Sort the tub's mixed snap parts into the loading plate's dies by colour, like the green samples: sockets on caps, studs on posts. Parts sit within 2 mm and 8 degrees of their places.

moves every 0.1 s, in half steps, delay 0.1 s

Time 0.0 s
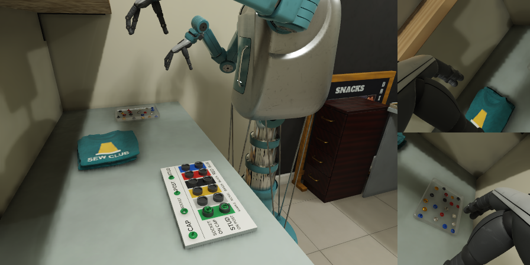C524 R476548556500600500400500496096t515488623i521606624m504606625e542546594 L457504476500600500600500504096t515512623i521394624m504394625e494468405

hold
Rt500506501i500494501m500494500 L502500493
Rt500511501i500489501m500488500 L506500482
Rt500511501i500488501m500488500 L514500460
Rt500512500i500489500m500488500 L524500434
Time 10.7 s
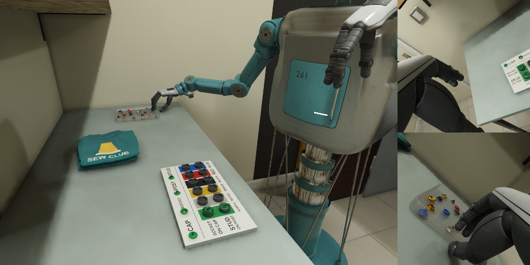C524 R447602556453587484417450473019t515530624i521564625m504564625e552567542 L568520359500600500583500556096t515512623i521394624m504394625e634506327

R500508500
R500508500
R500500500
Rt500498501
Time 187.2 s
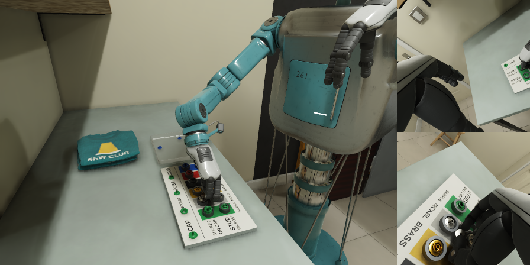C524 R507601380500600500530500405004t518532606i518559608m506543569e522549468 L568520359500600500583500556096t515512623i521394624m504394625e634506327

R497478592
R497492605
R497500612499500498500
R496502613e487510615
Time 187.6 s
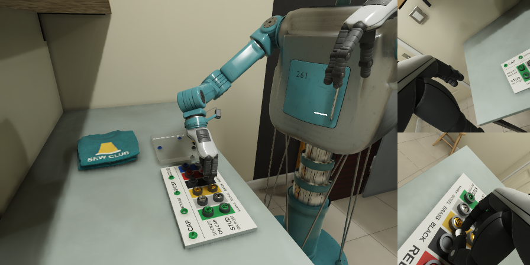C524 R506598400499600499530499404004t518532606i518559608m506543568e517555491 L568520359500600500583500556096t515512623i521394624m504394625e634506327

R496502613500498497500
R497502612500498497500
R496500611499500498500
R497500608
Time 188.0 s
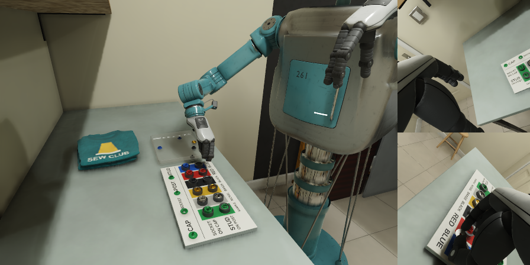C524 R506598424500600498530498405004t518532606i518559608m506543568e517554515 L568520359500600500583500556096t515512623i521394624m504394625e634507327

R496500598499500498500
R496502585
R497504567
R497508548
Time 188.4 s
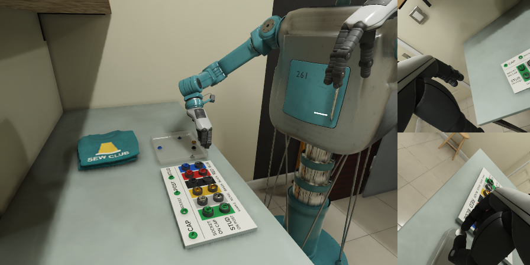C524 R505598442500600497530497405004t518532606i518559608m506543568e520550532 L568520359500600500583500556096t515512623i521394624m504394625e634506327

R498508527499500498500
R499508511
R500506503
hold
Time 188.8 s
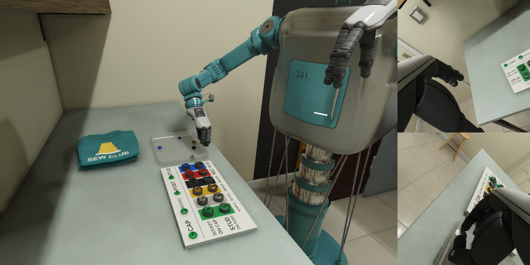C524 R505600446501600497530496405004t518532606i518559608m506543568e521549535 L568520359500600500583500556096t515512623i521394624m504394625e634506327

hold
hold
R500504500
R500510500
R500510500
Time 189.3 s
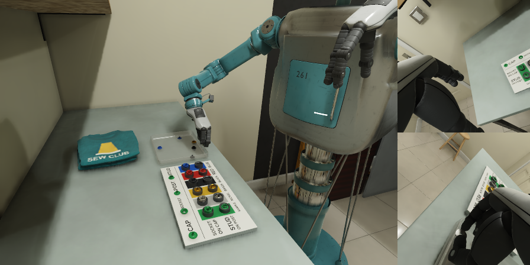C524 R505601446501600497530496405004t518532606i518559608m506543568e521549535 L568520359500600500583500556096t515512623i521394624m504394625e634506327

R500508500
hold
R500502500
hold
